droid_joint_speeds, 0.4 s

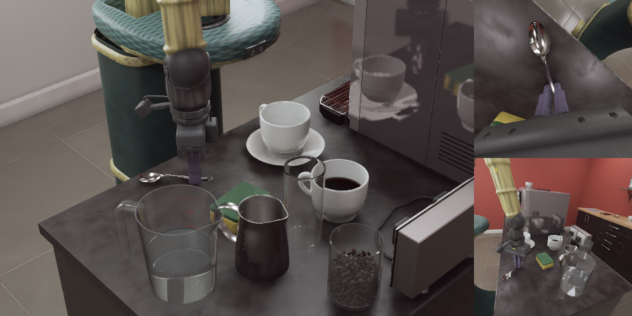R joints 45 41 6 126 -18 13 -73, 355 -253 12, 0 -1 -100, -76 65 0, 7. Torso joints 760. Camera 1284 -930 814, -64 53 -56, 66 75 -3

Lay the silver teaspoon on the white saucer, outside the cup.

[-0.09, -0.32, -0.03, 0.09, 0.40, 0.17, 0.48, 1.00, 0.000]
